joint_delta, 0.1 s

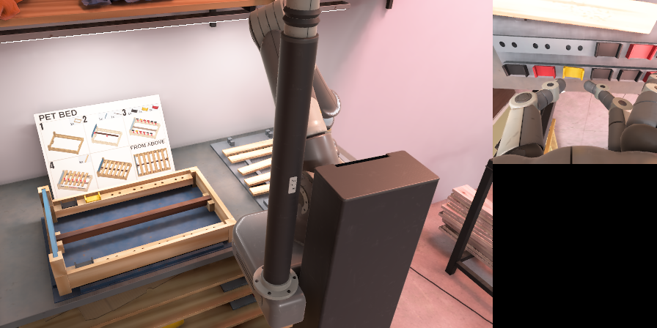R joints -9 39 -46 121 23 49 11, 420 -228 84, -12 0 -99, 9 -100 -1, 33, tips 0 -29 176, 30 125 157, 0 27 178, -30 125 157. Torso joints 837. Base. Camera -590 444 919, 78 -32 -54, -36 -93 3

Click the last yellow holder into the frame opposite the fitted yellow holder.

R517530519497542483516501t500500500i500500500m500500500r500500500 B500500500
